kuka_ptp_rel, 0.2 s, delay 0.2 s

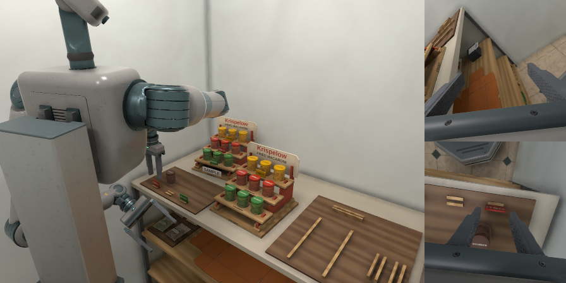R joints 78 -1 -110 92 -103 71 -64, 483 115 960, -1 0 -100, 34 94 0, 58. L joints -24 2 -16 111 -121 83 -124, 209 -78 869, -15 -89 -44, -78 38 -50, 128. Torso joints 919. Base. Camera -537 -611 1629, 85 35 -38, 37 -93 -2

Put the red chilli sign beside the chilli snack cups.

R: PTP_REL {A1 -1.10, A2 -0.29, A3 -0.56, A4 -1.36, A5 -0.58, A6 -0.67, A7 -0.61}
